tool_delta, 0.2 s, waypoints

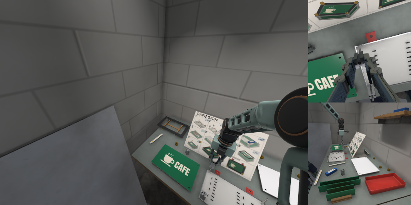R 352 603 358, -1 100 1, 79 2 -61, 21. Base. Head 37 29. Camera 721, 0 49 87, 100 0 0

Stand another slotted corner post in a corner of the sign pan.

R500500508498500498479 B500500500
